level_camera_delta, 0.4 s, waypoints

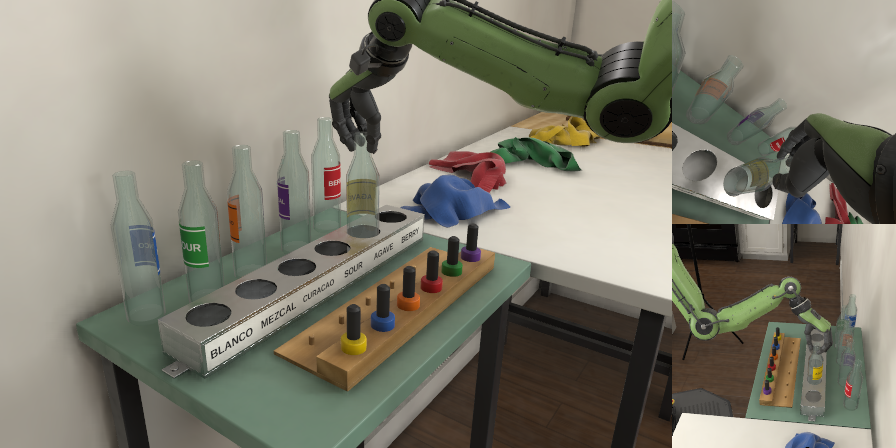R 38 220 850, 20 97 17, -66 0 75, 20, tips 14 30 124, 22 65 126, 3 64 124, -12 59 122. Base. Camera 1237, 0 38 92, 100 1 0

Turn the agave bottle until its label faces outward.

R501498503486554528485t503514496i499489497m501498500r500500500 B500500500
